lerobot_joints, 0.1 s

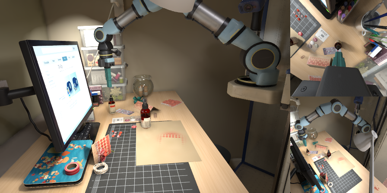R joints 60 47 1 71 -1 62 -62, 485 -699 160, -1 -1 -100, 4 -100 1, 0. Torso joints 614. Camera 953 97 387, -63 -71 -31, -74 68 -5
{"j1.pos": 60.4, "j2.pos": 47.1, "j3.pos": 0.7, "j4.pos": 71.2, "j5.pos": -1.2, "j6.pos": 61.6, "j7.pos": -61.7, "grip.pos": 0, "t1.pos": 613.6}

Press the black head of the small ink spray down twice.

{"j1.pos": 60.5, "j2.pos": 47.3, "j3.pos": 0.7, "j4.pos": 71.6, "j5.pos": -1.2, "j6.pos": 61.0, "j7.pos": -61.7, "grip.pos": 0, "t1.pos": 613.5}
